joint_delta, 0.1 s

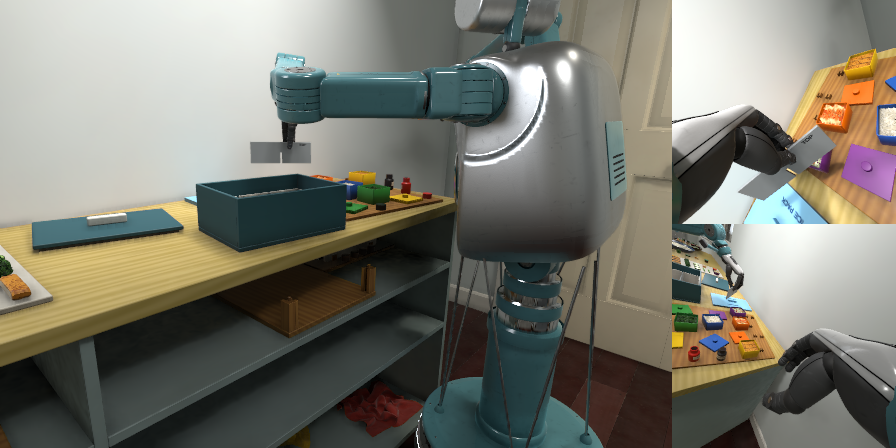R joints -3 147 -21 94 31 57 99, 499 -372 1042, -5 32 -95, 81 57 15, 48, tips 15 15 124, 21 78 126, 4 78 125. L joints 99 48 -73 93 81 -64 10, 624 199 962, 5 -3 -100, -82 57 -6, 0, tips 15 -42 123, 24 -53 126, 7 -54 125. Torso joints 198. Base. Camera -266 1022 1068, 63 -73 -27, -75 -66 2

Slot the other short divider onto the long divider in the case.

R500501500500500500500501t500499500i500500500m500500500 L481582538522618484330500t509454467i492527485m497524484 B500500500
